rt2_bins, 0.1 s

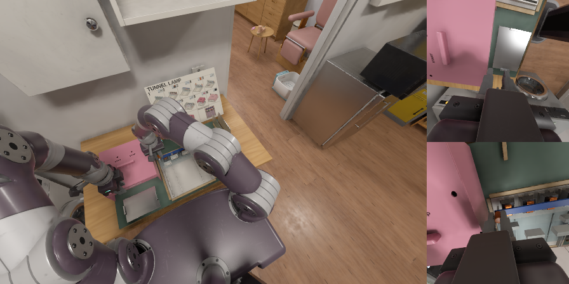R 483 45 89, -1 0 -100, -1 -100 0, 14. L 350 214 179, 0 0 -100, -100 1 0, 23. Base. Camera 6 -30 829, 48 -25 -84, -45 -89 0

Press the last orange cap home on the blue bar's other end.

0 128 128 128 128 128 126 189 128 128 128 128 128 128 193 128 128 128
